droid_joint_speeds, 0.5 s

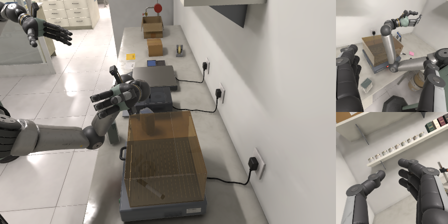R joints 48 -3 20 109 67 61 34, 294 -505 554, -81 -44 39, -58 71 -40, 26, tips 0 -23 145, 23 21 147, 0 21 147, -23 21 147. L joints 95 56 -47 125 -47 29 -150, 409 10 567, 9 -94 -32, -98 -15 15, 126, tips 0 76 145, 23 -74 147, 0 -74 147, -23 -74 147. Torso joints 919. Camera 40 -938 878, 59 54 -60, 66 -75 -2

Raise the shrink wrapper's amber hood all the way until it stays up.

[-1.04, -0.11, -0.58, 0.66, -0.04, -0.43, -0.85, 0.79, 0.000, 0.000, 0.000, 0.000, 0.000, 0.000, 0.000, 0.000, 0.000, 0.000, 0.000, 0.000, 0.00, -0.01, 0.00, -0.01, 0.00, 0.00, 0.00, 0.00, 0.000, 0.000, 0.000, 0.000, 0.000, 0.000, 0.000, 0.000, 0.000, 0.000, 0.000, 0.000, -0.001]
